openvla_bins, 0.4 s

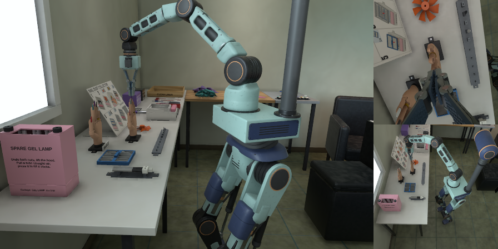R -286 -167 1378, -1 96 27, 100 2 -2, 0. Base. Camera 1255, 1 -96 -27

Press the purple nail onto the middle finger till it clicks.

127 139 131 128 128 128 0 128 128 128
